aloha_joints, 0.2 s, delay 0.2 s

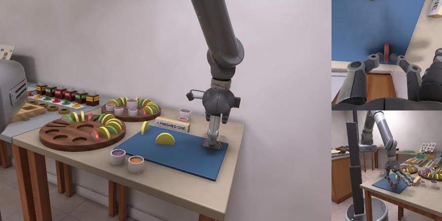R joints 82 52 5 89 -10 40 -49, 208 -612 48, 8 -6 -99, 76 -64 10, 15, tips 0 -20 176, 30 124 157, 0 18 179, -30 125 157. Torso joints 870. Base. Camera -326 -196 333, 88 -38 -29, -38 -92 7
[1.424, 0.907, 0.085, 1.554, -0.178, 0.699, -0.863, 0.10, 0.000, -0.020, 0.176, 0.030, 0.124, 0.157, 0.000, 0.018, 0.179, -0.030, 0.125, 0.157, 0.870, 0.000, 0.000, 0.000]

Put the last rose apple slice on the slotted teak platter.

[1.424, 0.911, 0.085, 1.554, -0.177, 0.692, -0.861, 0.00, 0.000, -0.015, 0.175, 0.030, 0.125, 0.157, 0.000, 0.010, 0.177, -0.030, 0.124, 0.158, 0.870, 0.000, 0.000, 0.000]
